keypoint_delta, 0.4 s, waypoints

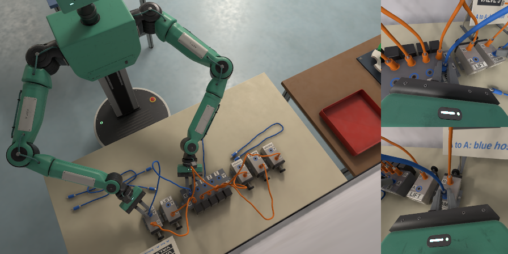R -193 1321 198, 67 55 -50, -60 0 -80, 13. L -8 1324 295, 2 53 -85, -100 0 -3, 13. Base. Camera 1389, 0 91 42, 100 1 0

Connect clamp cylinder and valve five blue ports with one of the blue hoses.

R488491508507500509494500491 L499491515486500500516500500 B500500500
